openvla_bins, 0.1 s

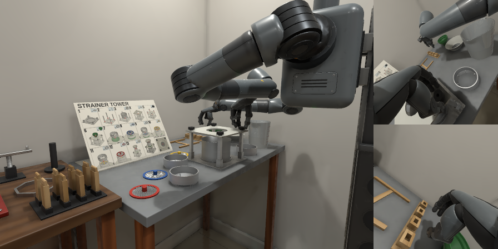R 115 -3 1375, -16 93 32, -69 -34 64, 38, tips 16 20 123, 26 74 125, 6 74 125, -13 40 66. L 246 2 964, -1 99 13, 46 12 -88, 35, tips 17 -21 123, 26 -73 125, 6 -73 124, -13 -40 67. Base. Camera 312, 0 -99 -15

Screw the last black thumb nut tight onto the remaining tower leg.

128 128 128 128 128 128 99 128 128 128 128 128 128 128 128 128 128 128 128 128 128 128 128 128 128 94 128 128 128 128 128 128 128 128 128 128 128 128 128 128 128
